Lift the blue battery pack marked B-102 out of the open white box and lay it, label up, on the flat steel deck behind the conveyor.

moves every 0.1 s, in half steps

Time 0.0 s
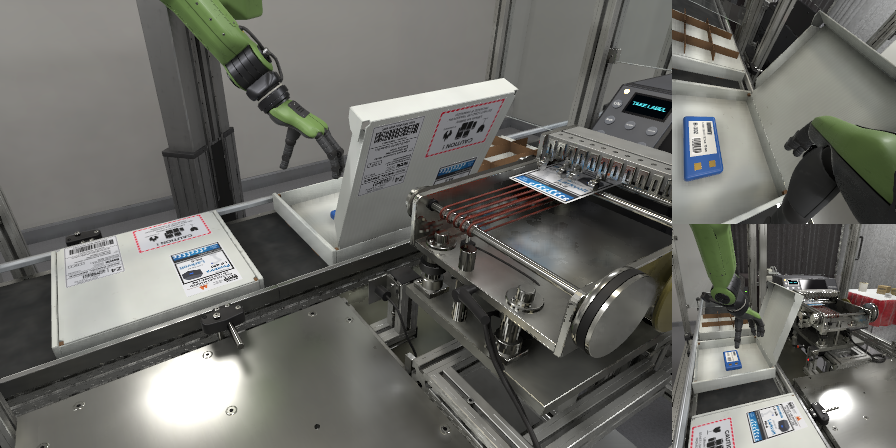C530 R487589463500600500596500473096t515488623i521606624m504606625r487607622e419482463

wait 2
Ri501500500r500489501
Ri502500500m501500500r500458494
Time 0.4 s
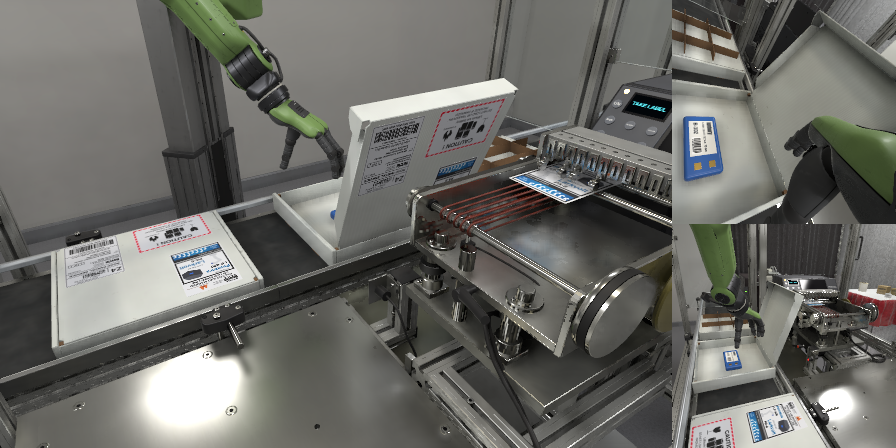C530 R487589463500600500596500473096t515488623i521606624m504606625r487604622e419482463

Ri502500500m502500500r502437467
Rm502500500r503449447
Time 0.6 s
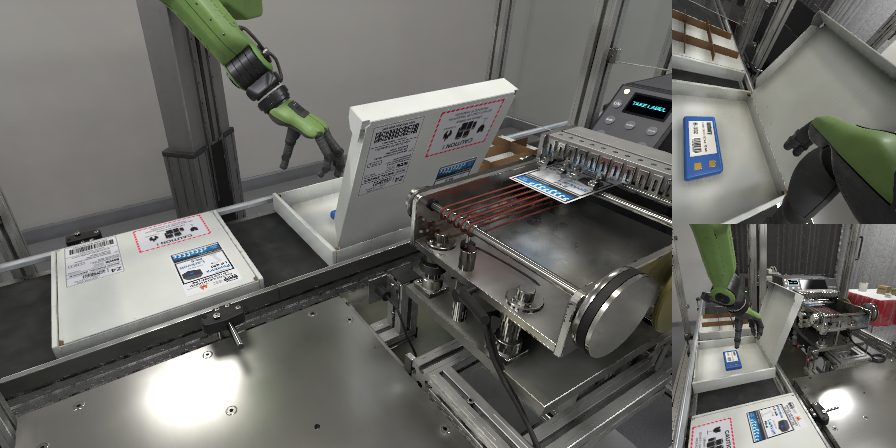C530 R487589463500600500596500473096t515488623i523605624m505606625r488562613e419482463

Rr502478457
Rr501496479
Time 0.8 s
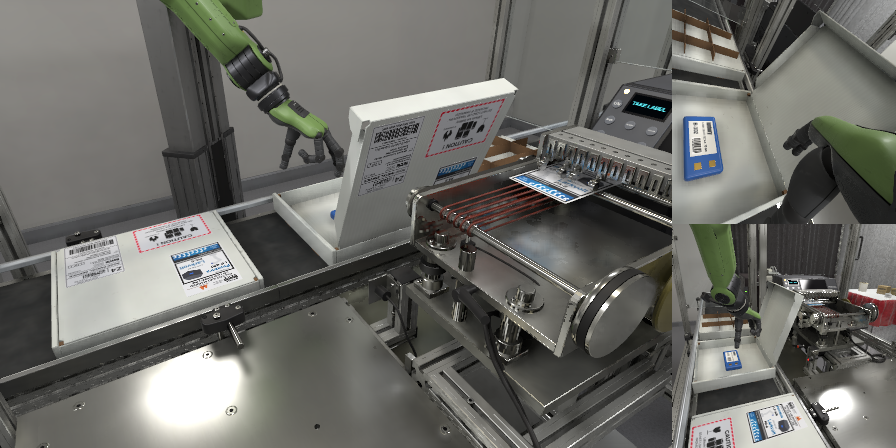C530 R487589463500600500596500473096t515488623i523606624m506606625r490540574e419482463

Rr500499493
Rt500501500i501498501m500499500r500500495
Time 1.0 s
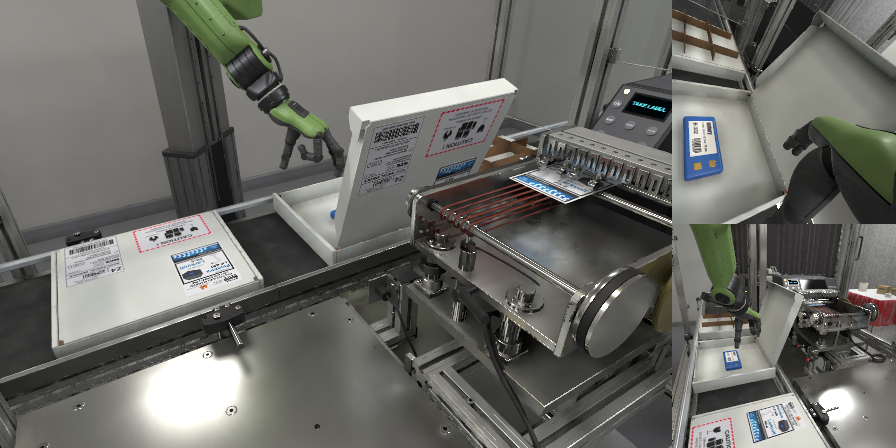C530 R487589463500600500596500473096t515488623i523606624m506606625r490539569e419482463

R500498503500504497500t500505501i500495501m500495500
R498496507502508493500i500495501
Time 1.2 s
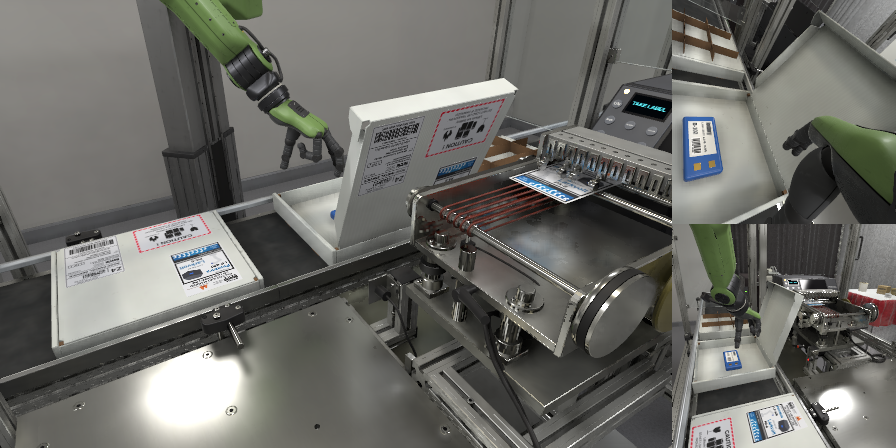C530 R487589463501600500596499472096t515490623i524603625m506605625r490540566e419483463

R497492514503514486500m501500500
R498490518505518482500t500507502i500498501m500498501
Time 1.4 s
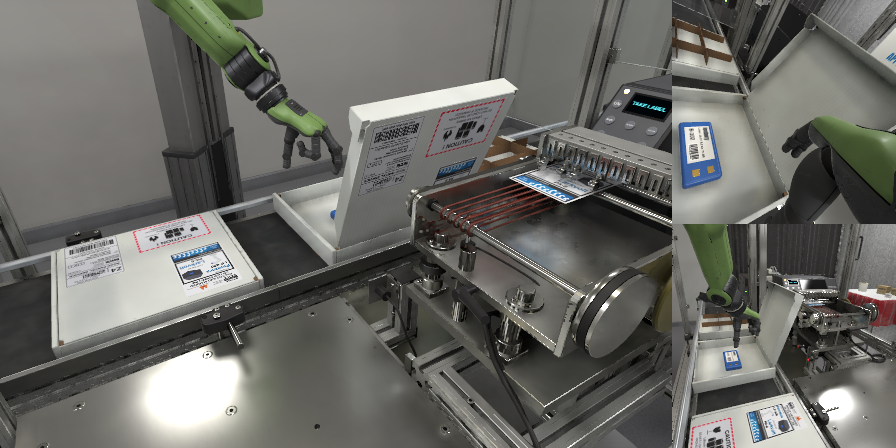C530 R487588464505600501594495467094t515493624i523600625m506602625r490540566e414486463

R499488523505522479500t500501500i501500500m500498500
R502488526505526476500
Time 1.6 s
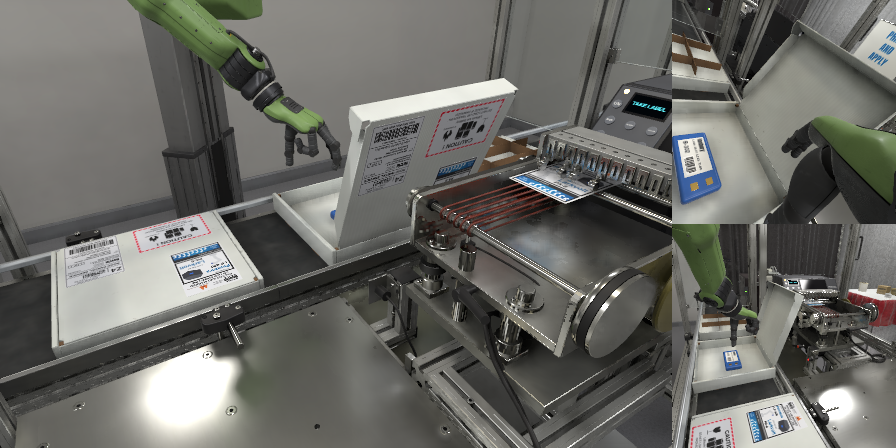C530 R487587466513599502591489460090t515496625i524600626m506601626r490540566e406491464

R506488530505528476500i500500499
R510490532506528478500
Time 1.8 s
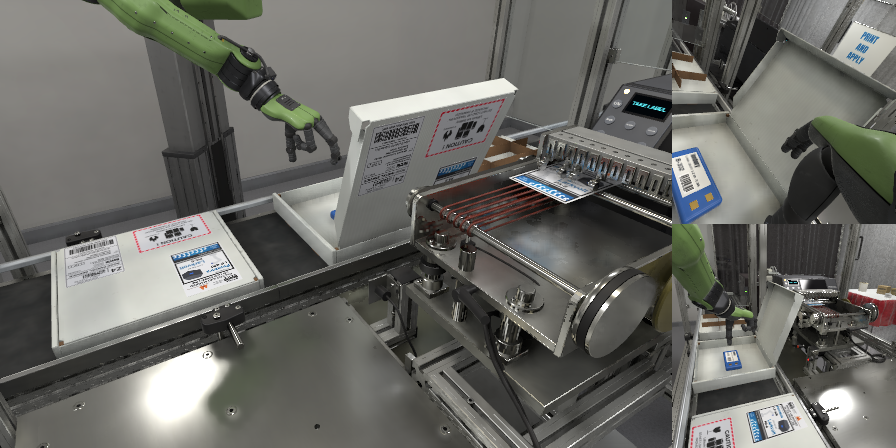C530 R488586469522598502585482450091t515494624i524600626m506600625r490540566e397501467

R513492532506530478500
R519492532508532479500
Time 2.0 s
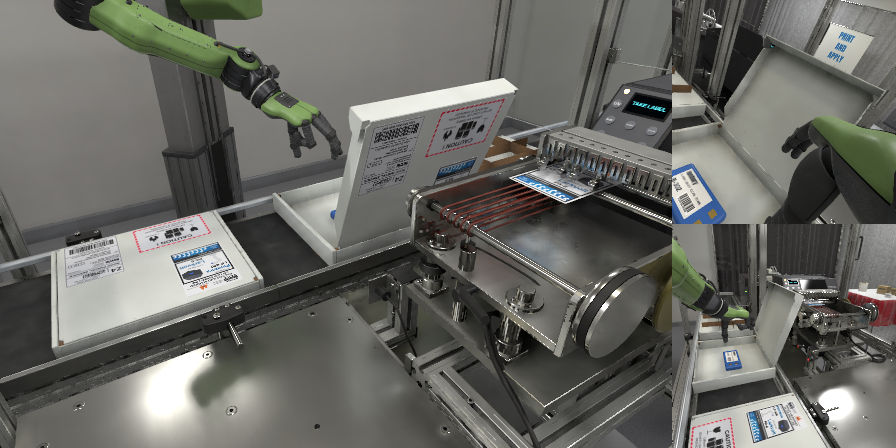C530 R489585473530595502577477441091t515494624i524600625m506600625r490540566e390513472

R523490533511532482500
R530490535512532483500
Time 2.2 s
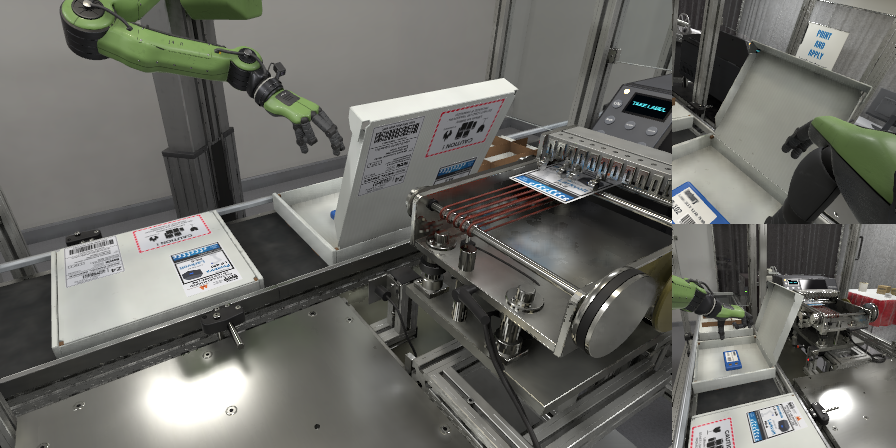C530 R492584476537593501568474431091t515494624i524600625m506600625r490540566e387526478

R538490535515532486500
R545488537516532491500
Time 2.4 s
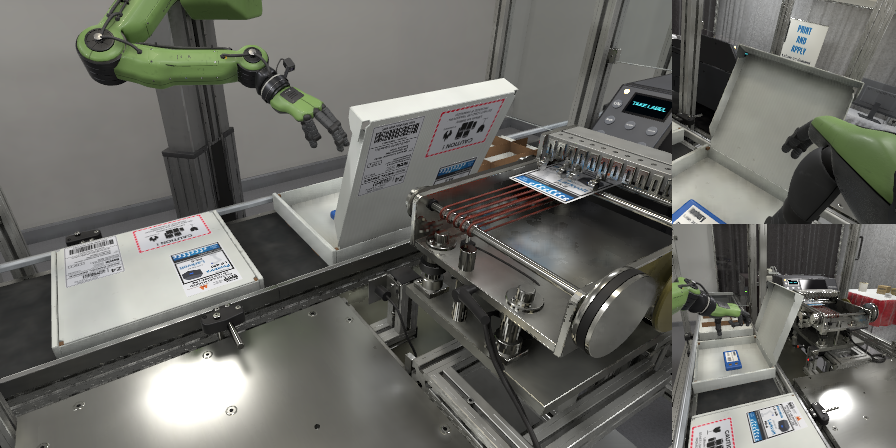C530 R496582480542591501557475422091t515494624i524600625m506600625r490540566e388540488

R551486537519532494500
R555484539523530495500
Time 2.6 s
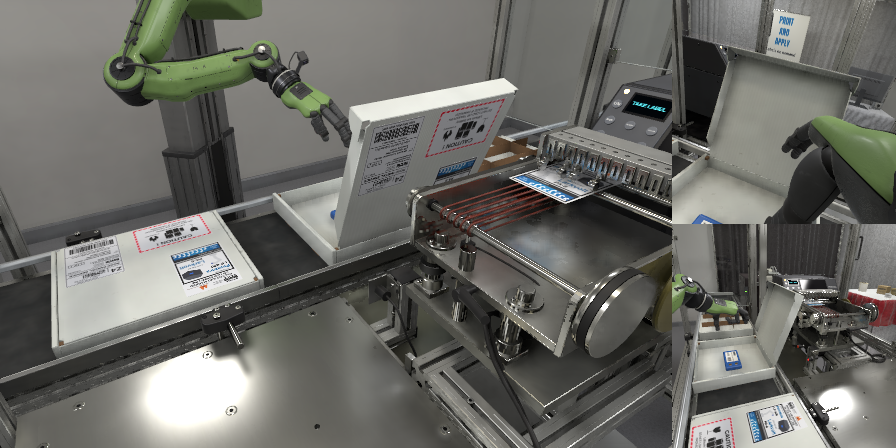C530 R501581484544590503547479414091t515494624i524600625m506600625r490540566e394554498

R554484535524526499500
R550484530524522502500
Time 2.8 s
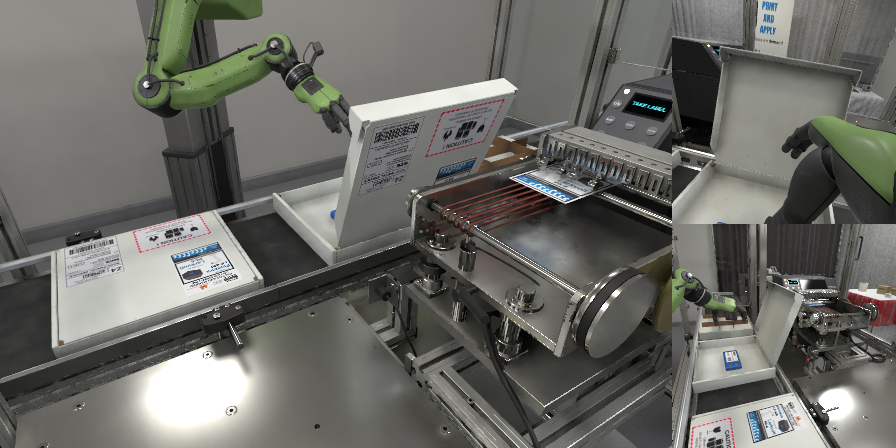C530 R507579488545589506538487408091t515494624i524600625m506600625r490540566e404562506

R543484526521516502500
R535486523517512501500
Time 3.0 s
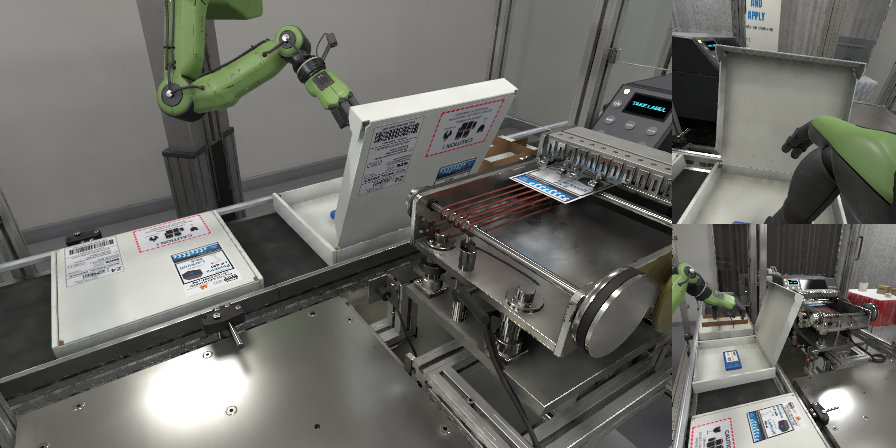C530 R512577491545589511532495405091t515494624i524600625m506600625r490540566e413567511

R522490515511506500500
R508496506504502502500
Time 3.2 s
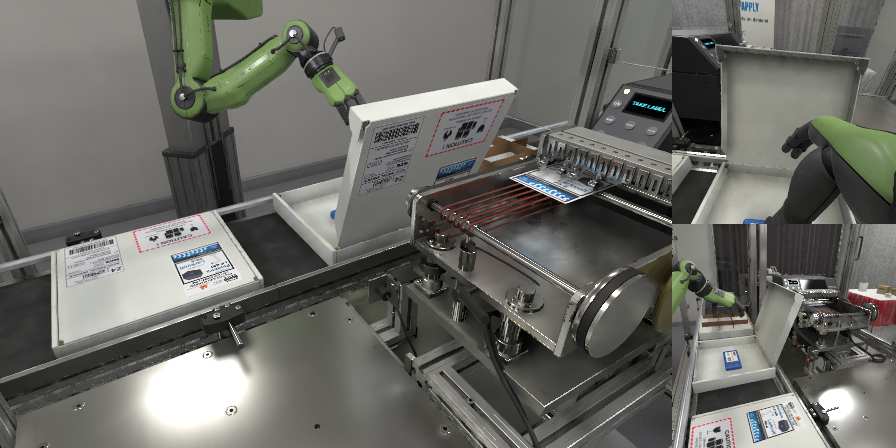C530 R515576493545588514529500404091t515494624i524600625m506600625r490540566e419568514

hold
hold
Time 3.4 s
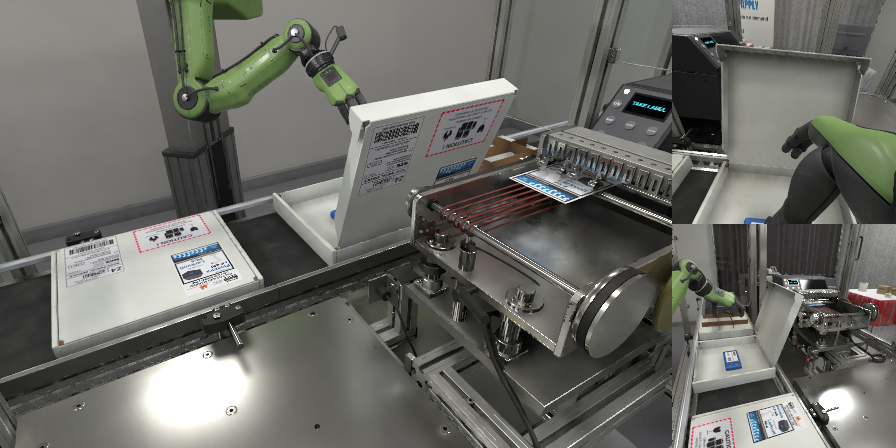C530 R515576493545588514529500404091t515494624i524600625m506600625r490540566e419568514

hold
R500504500
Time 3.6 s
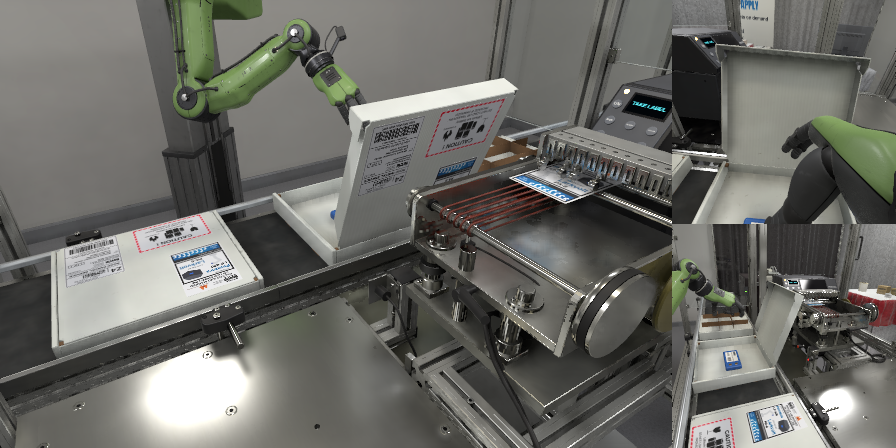C530 R515576493545588514529500404091t515494624i524600625m506600625r490540566e419568514

R500514500e500514500
R499528501e500530500
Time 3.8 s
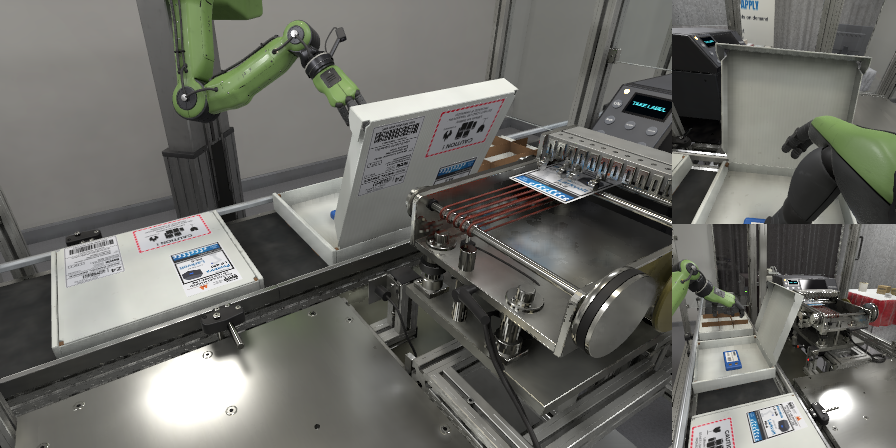C530 R515577493545588514530500404091t515494624i524600625m506600625r490540566e419569514

R499542501e500542500
R500552500e497544503
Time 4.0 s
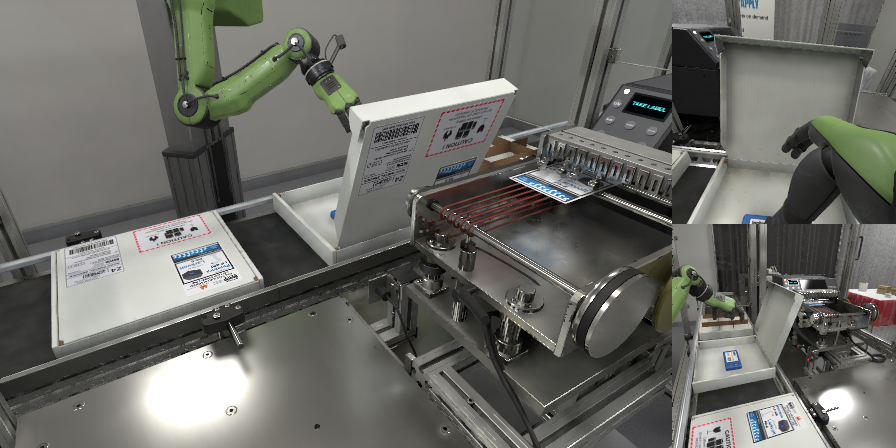C530 R515582493545588514530500404091t515494624i524600625m506600625r490540566e419573514

R501554501e497544503
R501550501e499544501
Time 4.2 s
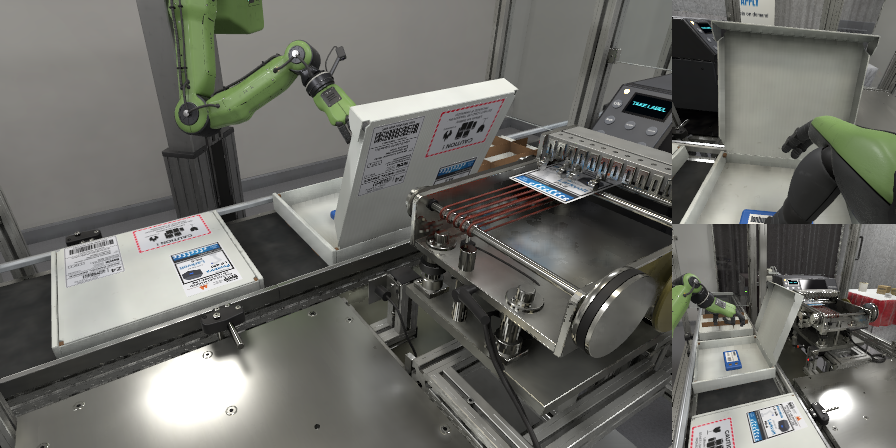C530 R515588493545588514530500405091t515494624i524600625m506600625r490540566e418578514

R501544501e500544500
R500544500e500544500
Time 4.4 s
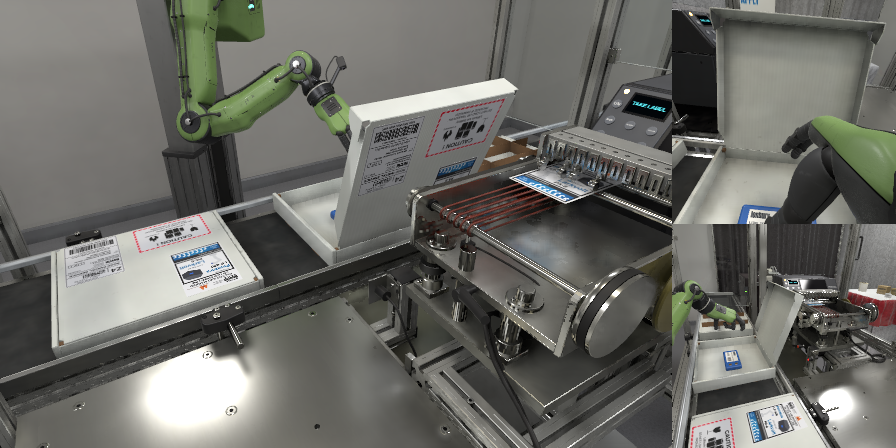C530 R515593493545588514530500405091t515494624i524600625m506600625r490540566e418583514

R500542500e501544499
R500544500e500544500
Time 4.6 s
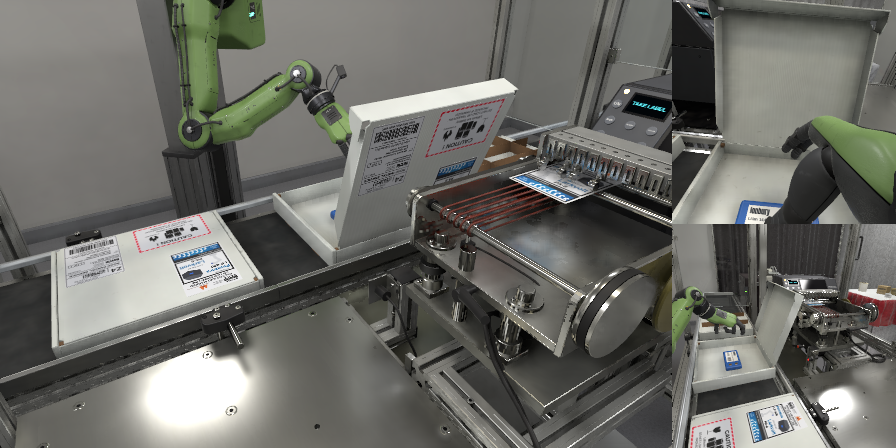C530 R515598493545588514530500405091t515494624i524600625m506600625r490540566e418588514

R501542501e500544500
R500544503e500544500
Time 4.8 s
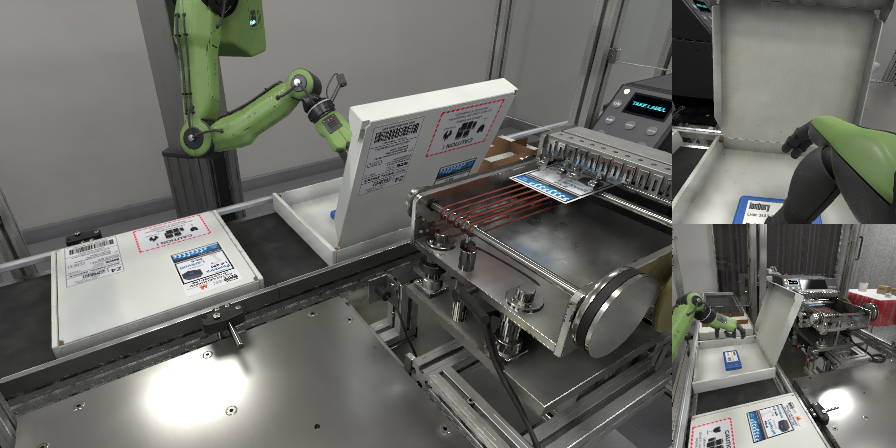C530 R515602493545588514530500405091t515494624i524600625m506600625r490540566e418593514

R500542503e501544501
R500536500e504542499
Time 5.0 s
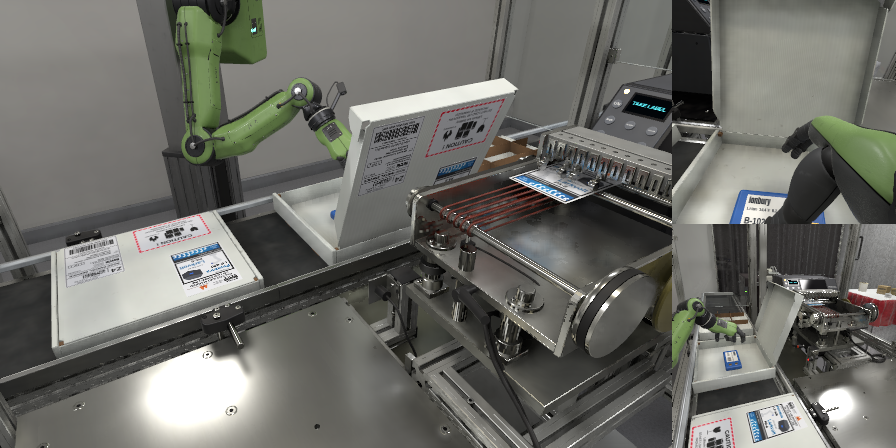C530 R515607493545588514530500405091t515494624i524600625m506600625r490540566e418598514

R500522500e506532497
R500508500
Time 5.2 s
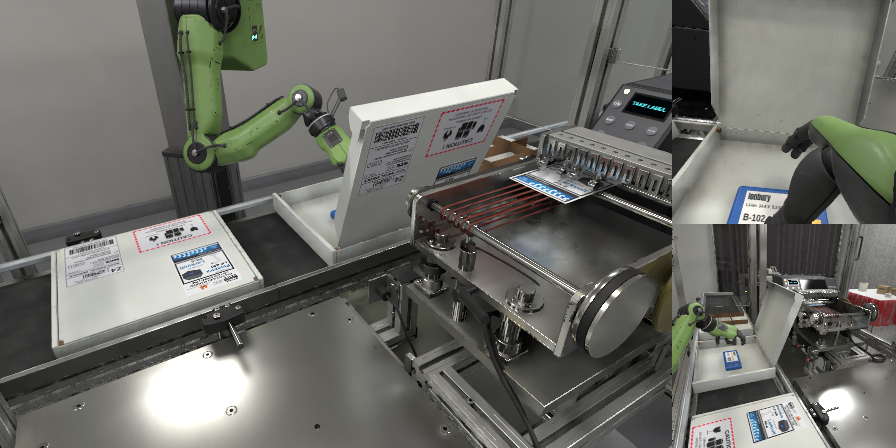C530 R515610493545588514530500404091t515494624i524600625m506600625r490540566e419601514

hold
hold
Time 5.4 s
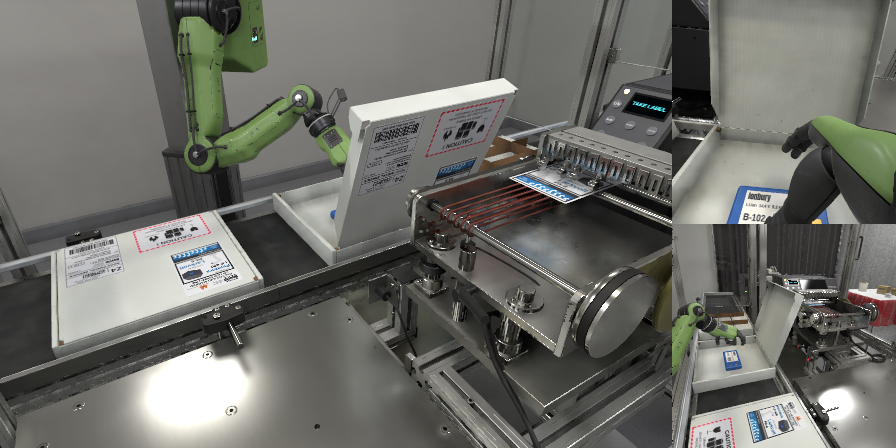C530 R515610493545588514529500404091t515494624i524600625m506600625r490540566e419602514

hold
R499524499500498500500i500501500
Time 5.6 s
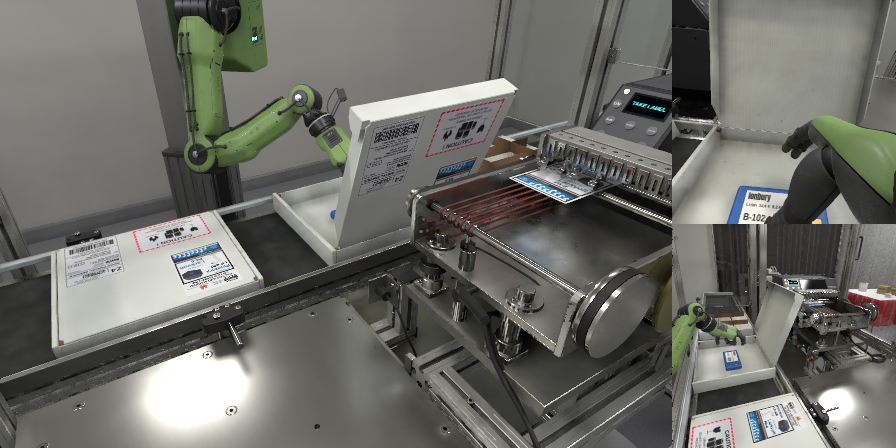C530 R515610493545588514529500404091t515494624i524600625m506600625r490540566e419602514

R499546499500496500500
R499564499501494499500
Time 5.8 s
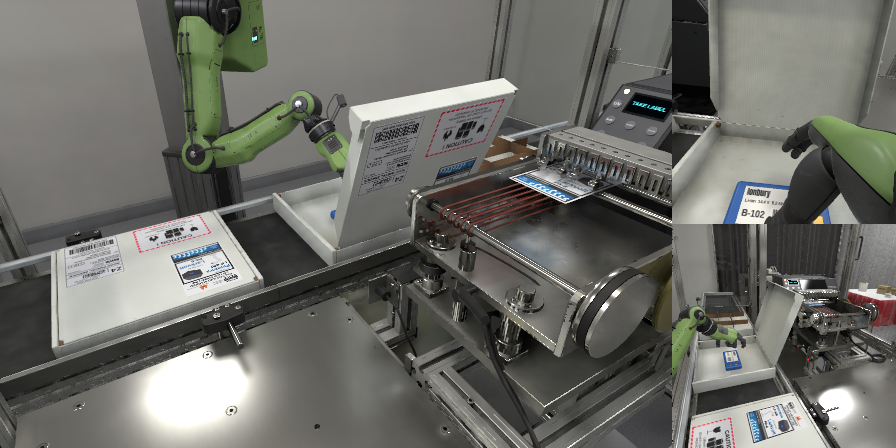C530 R515615493544588514531500405092t515494624i524601625m506600625r490540566e417602515

R497572497501494499500
R497566497500494500500
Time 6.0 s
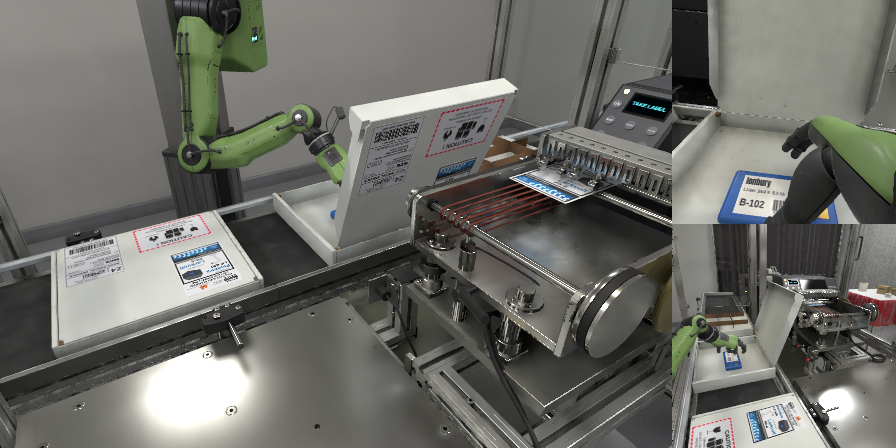C530 R514622493545588516533500406092t515494624i524601625m506600625r490540566e414602516

R499552499500494500500t500505500i500494500m500496500
R500534500500496500500m500495500
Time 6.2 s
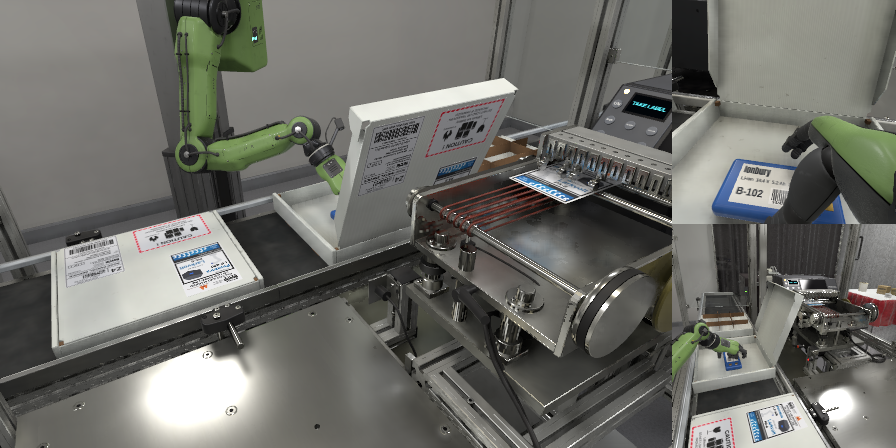C530 R514628492544588517535500406089t515495624i524599625m506599625r490540566e412603518

R500522500500498500500m500495500
R500510500500498500500t500508501i500497501m500496500
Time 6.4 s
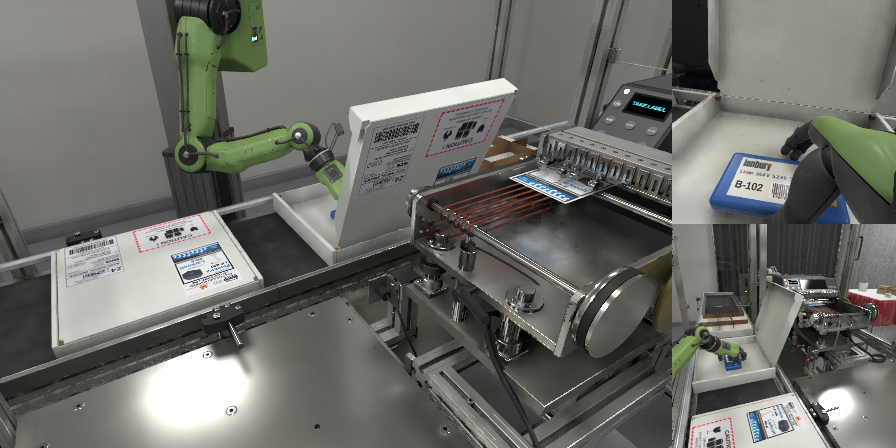C530 R514631493544588517536500407082t515499624i524595625m506596625r490540566e411603518

Rt500501500i500500501m500499500
Rt500499500
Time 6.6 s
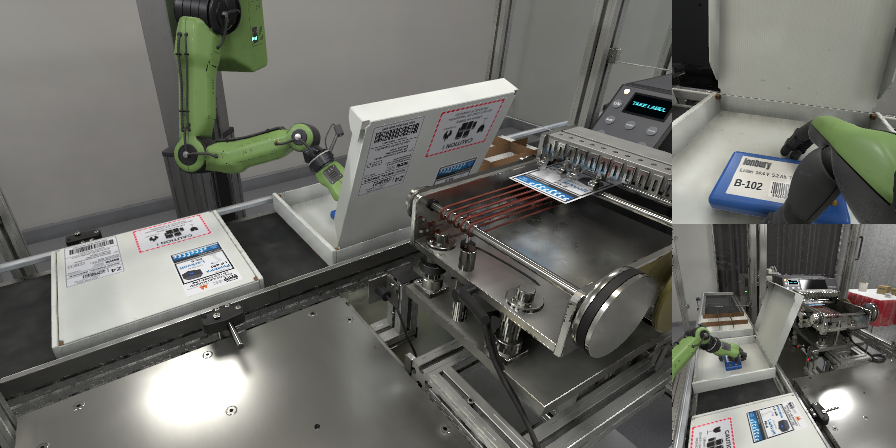C530 R514631492544588517537500407077t515502625i524594626m507595625r490540566e411603518

Rt500503500i500497500m500496500
Ri500498499m500495500
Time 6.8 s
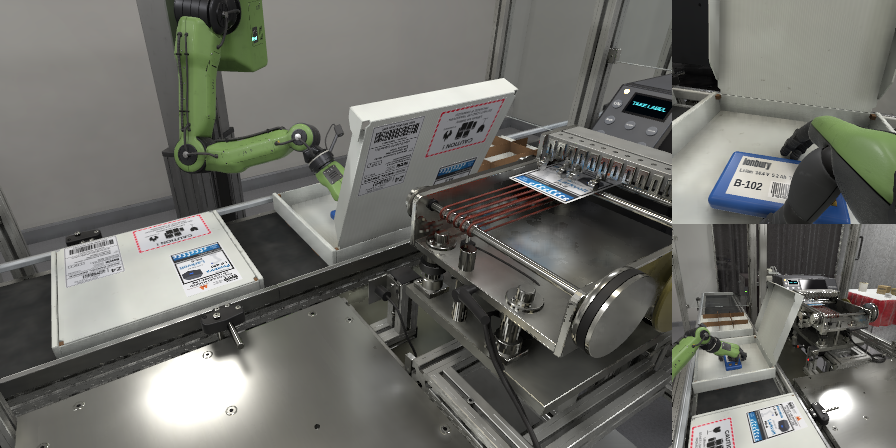C530 R514631492544588517537500407076t515502625i524592626m507594625r490540566e411603518

Ri500498499
Rt500504500i500497500m499495500
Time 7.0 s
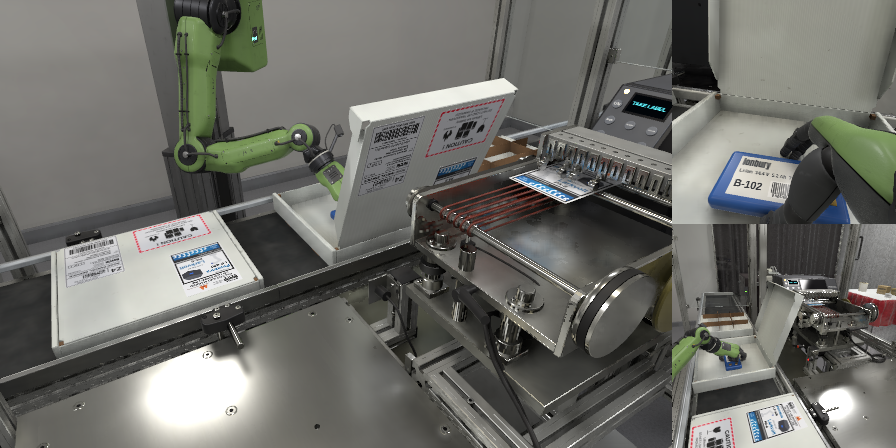C530 R514631492544588517537500407073t515504625i524592625m507592625r490540566e411603518

Rt500499500i500495500m499495500
Ri500494500m499495500
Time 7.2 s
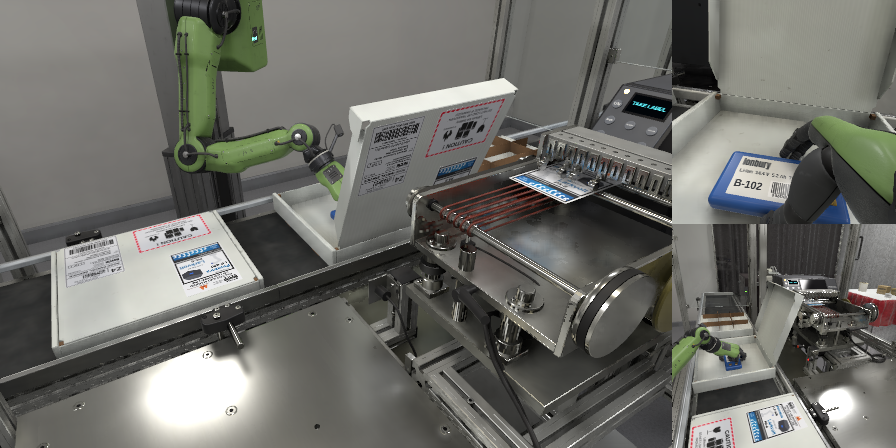C530 R514631492544588517537500407070t515504625i524588625m507590625r490540566e411603518

Rm500495500
Ri500499500m500499500
Rt501514500i500494500m500494500r500500499
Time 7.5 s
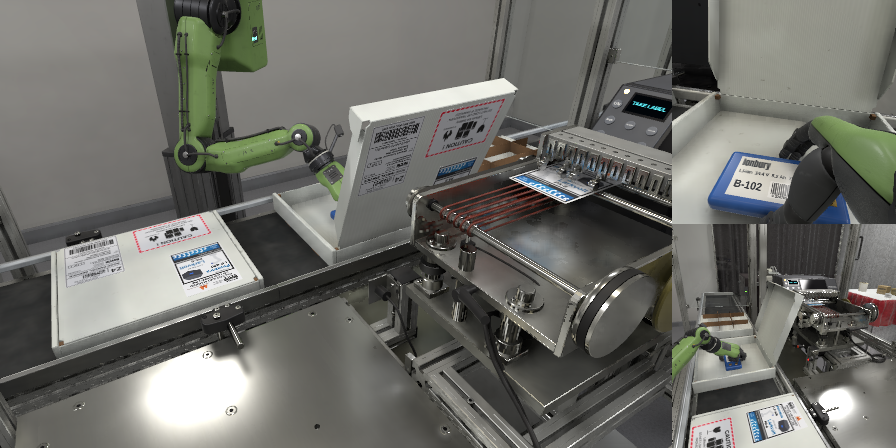C530 R514631492544588517537500407070t515503625i524587625m507589625r490540566e411603518

Rt501529498i499487500m499487499r500500497
R500500503t502539494i499481499m499481497
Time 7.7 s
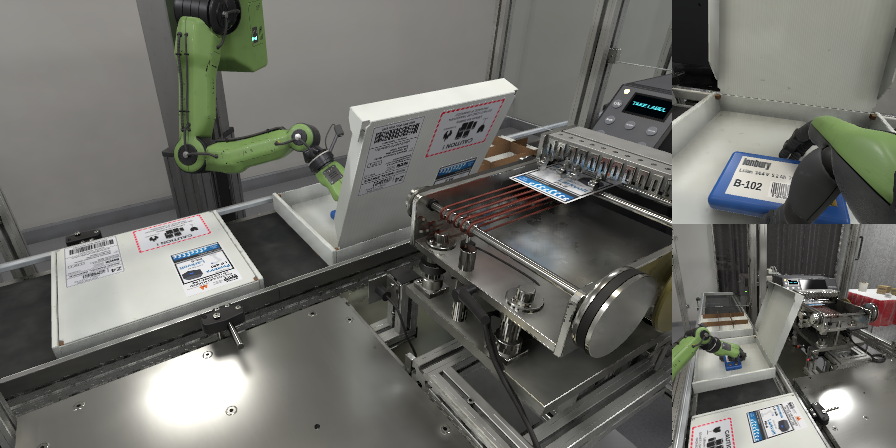C530 R514631492544588517537500407066t515506625i524586625m507588625r490540565e411603518

R501490501500502500500r500500497
R501474501t503537493i498479497m499480496r500500497
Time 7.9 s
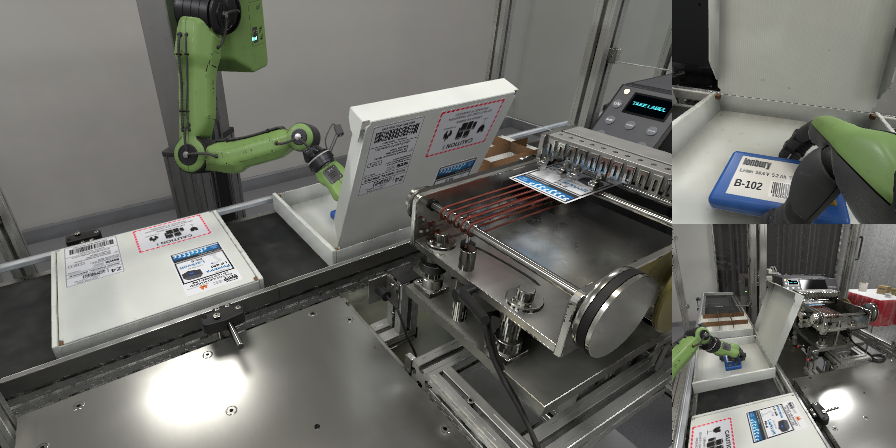C530 R514630492543588517536500407065t514507625i524585626m506588625r490540563e411603518

R501446501500506500500
R500424503500510500500r500500497
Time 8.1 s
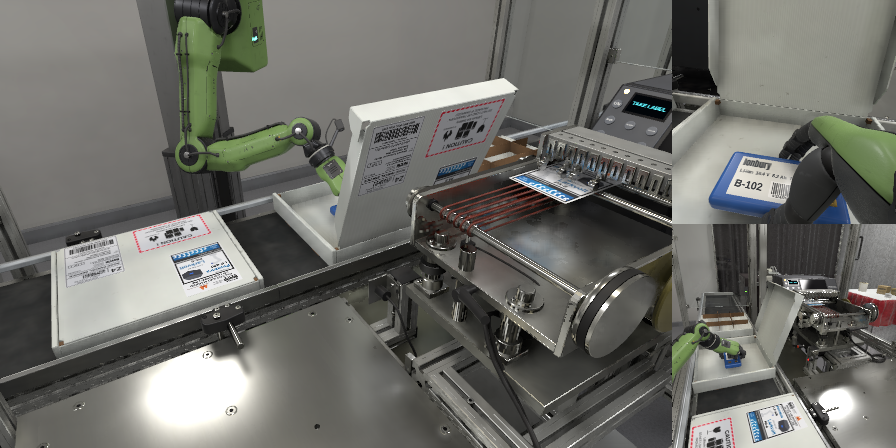C530 R514626492544588517534501406065t514506625i523585625m506587625r490540561e412603517

R500414503500510500500t504538493i499481498r500501497
R500422503499508499500
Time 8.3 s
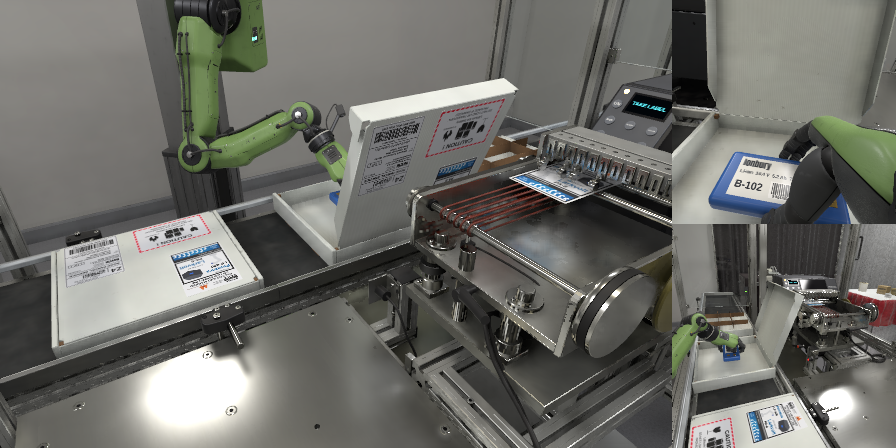C530 R514617493544588515531500405065t514506625i523585625m506587625r490540559e415602515

R501452501500506500500
R500482500500502500500r500501498
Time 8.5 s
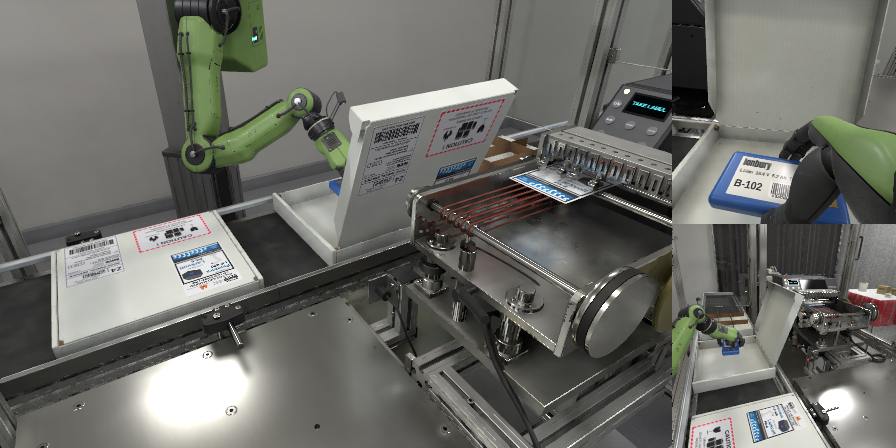C530 R514611492545588514528500404065t515506625i523585625m506587625r490541558e418602513

hold
hold
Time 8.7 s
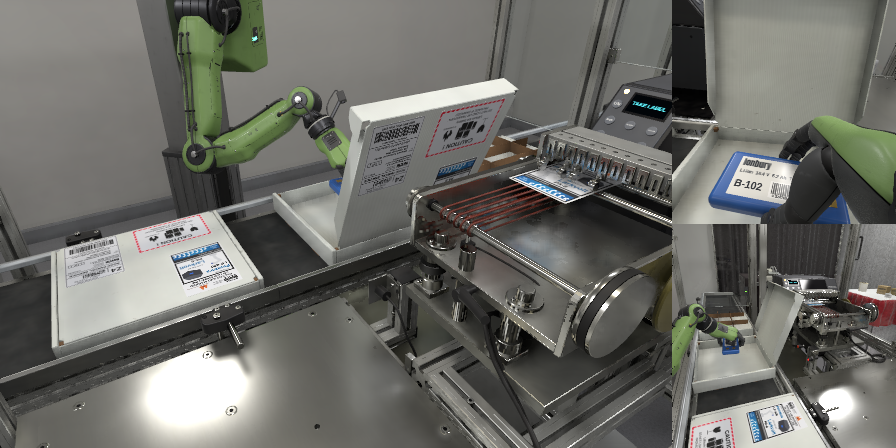C530 R514611492545588513528500404065t515506625i523585625m506587625r490542557e418601513

Rt503538493r500501499
hold
R500498503
hold
R500498503
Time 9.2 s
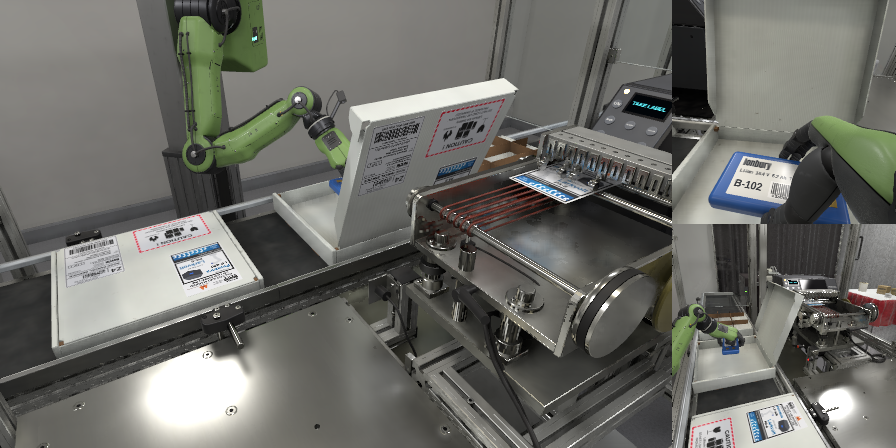C530 R514611493545588514529500404065t515506625i523585625m506587625r490543556e418602513

hold
hold
R486492494500506500500
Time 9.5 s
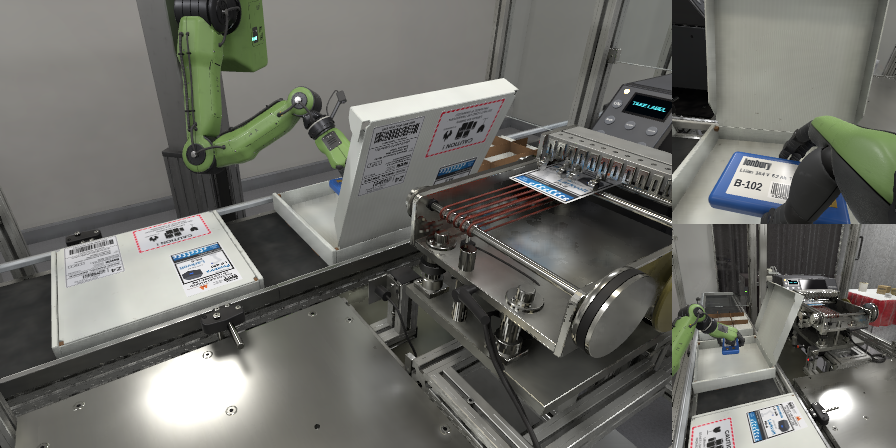C530 R514611492545588514528500404065t515506625i523585625m506587625r490543556e418602513

R470486482501514501500
R453480473501522501500
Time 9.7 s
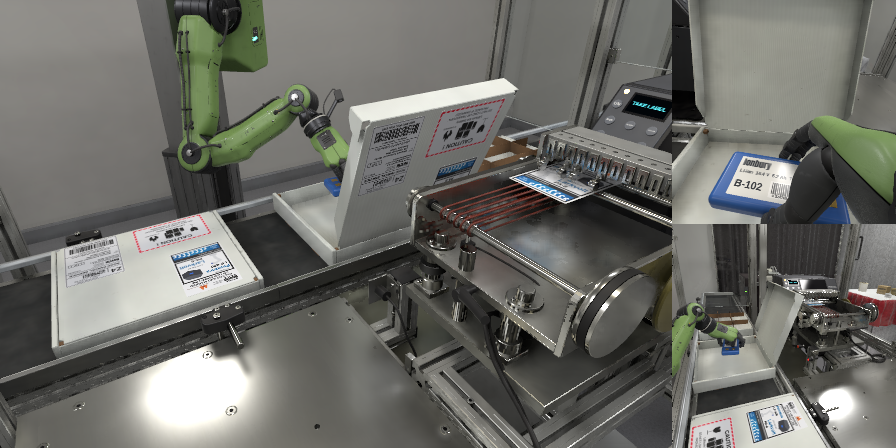C530 R510609490545588511522501402065t515506625i523585625m506587625r490543556e416600511

R445476470501528501500
R435478465501532501500
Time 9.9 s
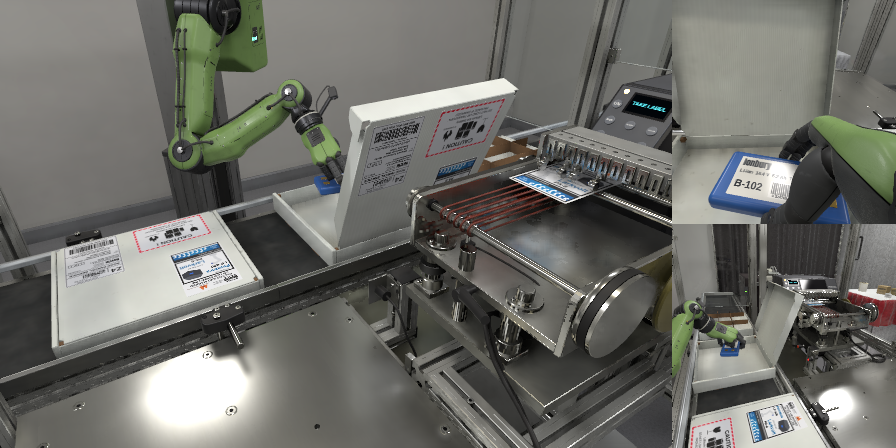C530 R504607486546588506511501401065t515506625i523585625m506587625r490543556e412598506

R429480465499536501500
R426484465499536501500
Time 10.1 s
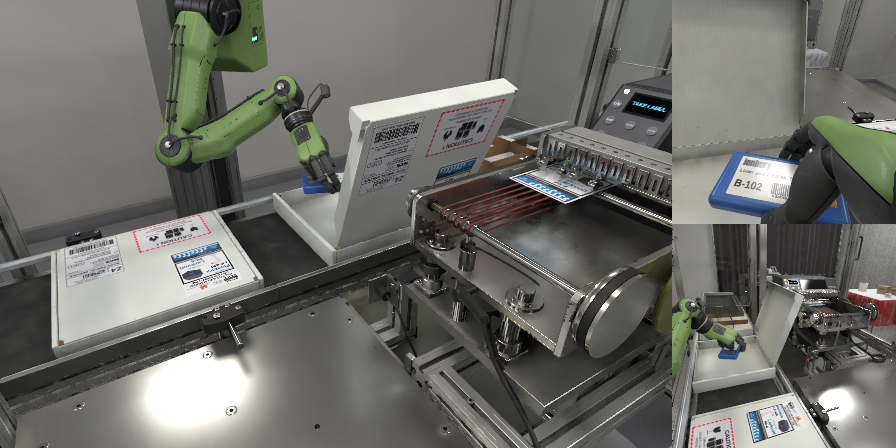C530 R496605482546589500498501400065t515506625i523585625m506587625r490543556e407593501

R428488466499536501500
R429494465497536503500
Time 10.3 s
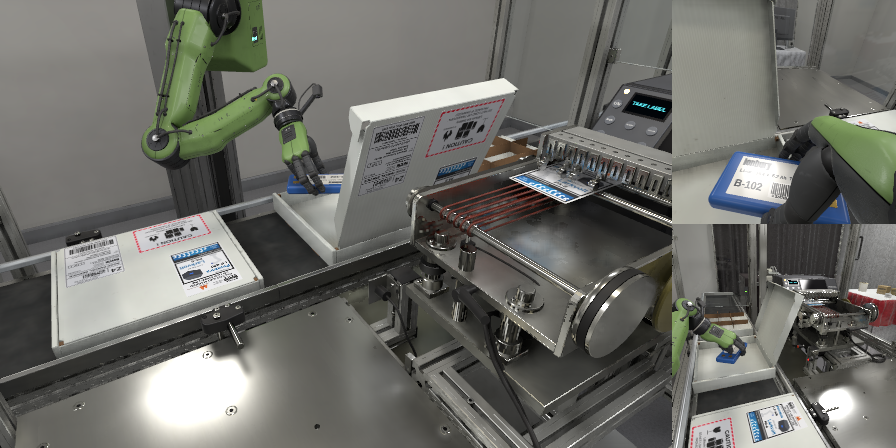C530 R488604478546589493484500401065t515506625i523585625m506587625r490543556e403589496

R431498463496536501500
R434502461494536503500
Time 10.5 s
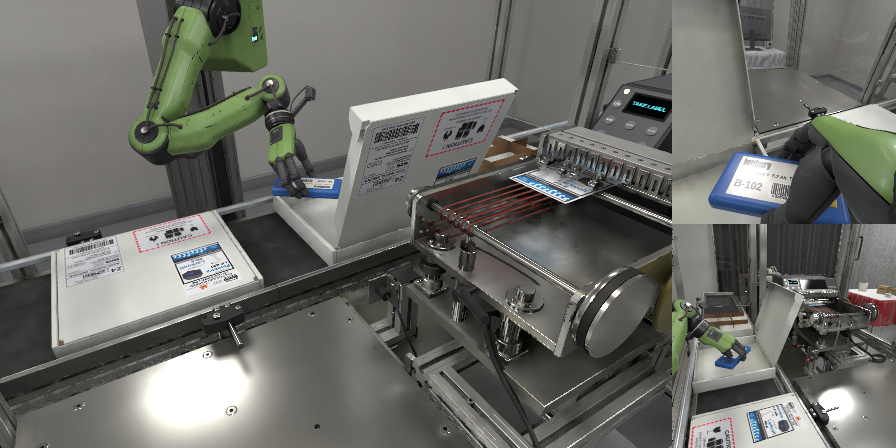C530 R481605474544589485471498404065t515506625i523585625m506587625r490543556e398584492

R438504457491536503500
R442504450490536501500
